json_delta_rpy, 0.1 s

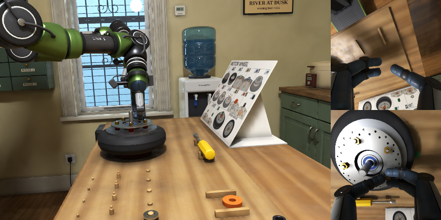R 470 19 107, 0 0 -100, -7 100 0, 0, tips 0 -9 128, 12 7 130, -12 8 130. L 444 360 168, 0 0 -100, 49 87 0, 16, tips 0 17 129, 12 -16 131, -12 -16 131. Base. Camera 486 -800 284, 7 98 -18, 100 -8 -4

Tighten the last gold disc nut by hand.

{"right": {"position": {"x": 0.9, "y": -0.5, "z": 0.1}, "rotation": {"roll": 0.0, "pitch": 0.1, "yaw": 12.1}, "grip": 0.08, "middle": {"middle_x": 0.0, "middle_y": 1.4, "middle_z": 0.4}}}
